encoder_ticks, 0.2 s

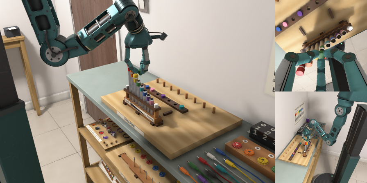R joints 43 2 121 32 -96 136, 359 -179 204, 1 -1 -100, -97 -22 0, 11, tips 0 -14 151, 13 7 151, -11 7 152. Torso joints 845. Base. Camera -360 -800 573, 67 60 -44, 65 -76 -5
2532,2071,3429,2412,952,3594,11,0,-14,151,13,7,151,-11,7,152,845,0,0,2048

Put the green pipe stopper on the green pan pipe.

2538,2058,3431,2414,953,3587,37,0,18,128,-27,-15,113,28,-16,112,845,0,0,2048
